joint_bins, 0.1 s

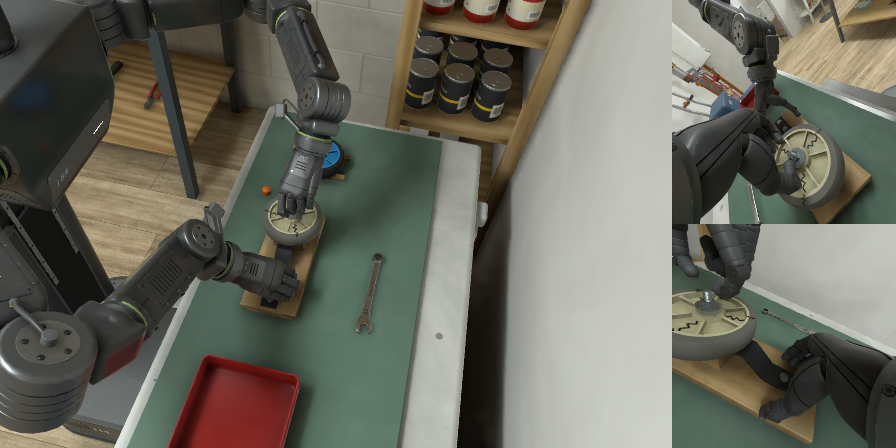R joints 94 40 -121 126 -154 54 -58, 454 -53 47, 1 37 -93, 100 0 1, 65, tips 12 0 104, 17 78 106, 3 78 105, -11 78 102, -24 80 90. L joints 90 40 -97 100 116 -57 -50, 466 58 117, 0 1 -100, 17 98 1, 15, tips 14 -20 90, 14 -59 92, 5 -37 62, -9 -34 55, -18 -33 50. Torso joints 724. Base. Camera 636 -547 886, -9 60 -79, 98 21 5

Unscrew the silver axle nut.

128 128 128 128 128 128 128 205 128 128 128 128 128 128 128 128 128 128 128 128 128 128 128 126 128 128 127 127 129 127 47 128 128 128 128 128 128 128 128 128 128 128 128 128 128 128 128 128 128 128
